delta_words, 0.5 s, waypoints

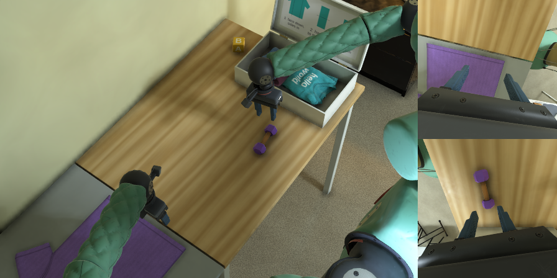R 134 1546 1197, 11 99 -6, -86 12 50, 44. L -220 1489 794, 11 98 14, 80 0 -60, 79. Base. Camera 1670, -3 81 58, 100 4 0

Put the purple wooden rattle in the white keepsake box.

R left 4 down 50 near 29 ccw 1 tipright 1 L right 0 tipaway 0 B500500500
